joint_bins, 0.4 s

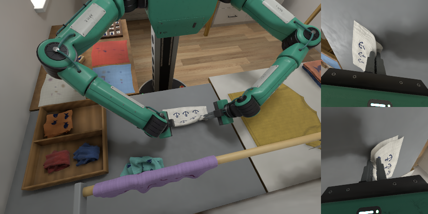R joints 84 40 -113 92 -61 59 -48, 535 -148 42, -31 42 -85, -94 1 35, 10. L joints 76 31 -101 89 -68 62 -38, 535 56 44, -33 -43 -84, 93 0 -36, 2. Torso joints 651. Base. Camera 826 -283 719, -50 15 -85, 24 97 3

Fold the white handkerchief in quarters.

119 114 134 94 147 152 113 3 121 115 133 94 146 148 112 1 128 128 128 128
